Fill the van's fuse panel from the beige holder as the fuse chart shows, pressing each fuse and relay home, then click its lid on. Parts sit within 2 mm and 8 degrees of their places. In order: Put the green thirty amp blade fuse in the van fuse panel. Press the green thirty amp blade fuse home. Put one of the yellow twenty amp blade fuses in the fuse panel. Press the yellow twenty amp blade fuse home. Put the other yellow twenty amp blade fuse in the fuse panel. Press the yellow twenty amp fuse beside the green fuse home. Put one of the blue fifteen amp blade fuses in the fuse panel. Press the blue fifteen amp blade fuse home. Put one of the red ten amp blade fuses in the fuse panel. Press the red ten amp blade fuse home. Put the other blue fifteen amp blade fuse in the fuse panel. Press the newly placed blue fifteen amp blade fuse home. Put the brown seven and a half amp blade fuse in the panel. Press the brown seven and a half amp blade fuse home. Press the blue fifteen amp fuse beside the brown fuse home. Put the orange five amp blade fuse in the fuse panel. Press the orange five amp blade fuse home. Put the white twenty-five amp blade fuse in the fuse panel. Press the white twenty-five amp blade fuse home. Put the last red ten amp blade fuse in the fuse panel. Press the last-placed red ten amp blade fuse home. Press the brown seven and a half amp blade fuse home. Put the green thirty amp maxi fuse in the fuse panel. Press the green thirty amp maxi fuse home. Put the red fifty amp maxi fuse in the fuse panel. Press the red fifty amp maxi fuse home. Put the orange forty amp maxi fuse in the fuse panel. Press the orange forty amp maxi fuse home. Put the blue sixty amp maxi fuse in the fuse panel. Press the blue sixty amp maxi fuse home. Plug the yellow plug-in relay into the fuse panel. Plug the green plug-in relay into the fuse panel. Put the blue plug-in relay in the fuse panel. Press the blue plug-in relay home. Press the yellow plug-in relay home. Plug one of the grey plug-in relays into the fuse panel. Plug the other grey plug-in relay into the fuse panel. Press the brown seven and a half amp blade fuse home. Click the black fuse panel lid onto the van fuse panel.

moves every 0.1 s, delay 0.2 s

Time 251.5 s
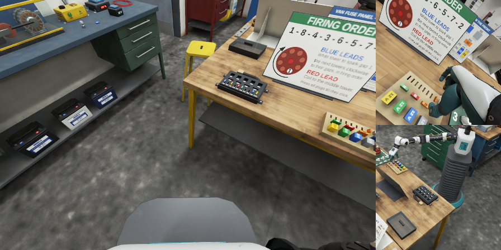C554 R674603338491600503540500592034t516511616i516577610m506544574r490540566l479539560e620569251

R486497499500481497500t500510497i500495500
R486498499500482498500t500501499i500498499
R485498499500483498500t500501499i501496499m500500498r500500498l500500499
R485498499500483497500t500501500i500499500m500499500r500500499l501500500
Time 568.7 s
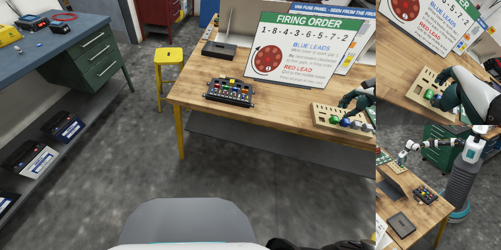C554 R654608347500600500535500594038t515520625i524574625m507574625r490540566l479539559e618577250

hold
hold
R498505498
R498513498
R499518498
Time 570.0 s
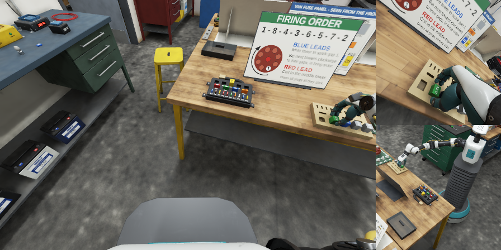C554 R654620347500600500534500594038t515520625i524574625m507574625r490540566l479539559e616582249

R498498499t500506500i500495500m500495500
hold
Rt500506500i500495500m500495500
Rt500505500i500495500m500495500
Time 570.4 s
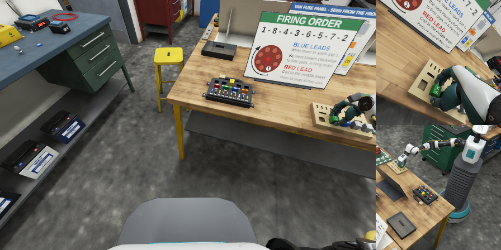C554 R654620347500600500535500594033t515523625i524571625m507571625r490540566l479539559e616582250

Rt500505500i500495500m500495500
Rt500501500i500499500m500499500
Rt501505498i499498499m500498498r500500499
Rt501511497i499496499m499496498r500500497l500500497
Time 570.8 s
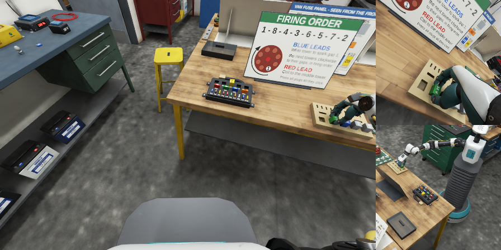C554 R654620347500600500534500594025t515526625i524567626m507567626r490540566l479539559e616582249

Rt501514496i499494498m499494498l501500497
Rr500500497
Ri499493498m500493498r500500497l501501498
Rl500500498
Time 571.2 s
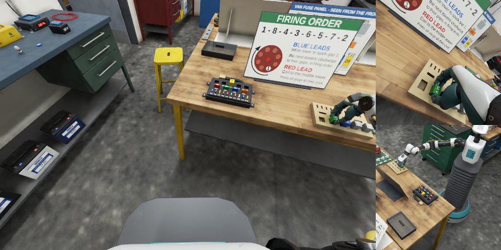C554 R654620347500600500535500594023t515528624i524567625m506567625r490540563l479539557e616582249

Rr500500497l500500498
Rr500500497l500500498
hold
Rr500501497l500501498
R499495498
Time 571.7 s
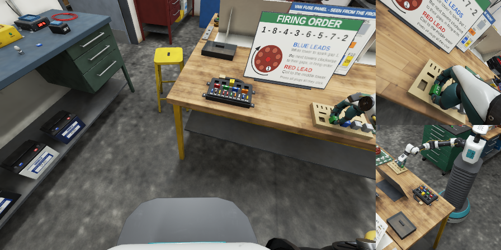C554 R654620347500600500534500594023t515528624i523567625m506567625r490540559l479540554e616582249

R499492498
R499489499r499501499l500501499
R499488499
R499486499
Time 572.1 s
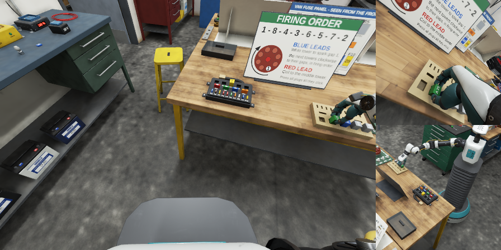C554 R654619347500600500535500594023t515528624i523567625m506567625r490541557l478541552e616581249

R499485498r500502499
R498482499
R496478500
R485479507
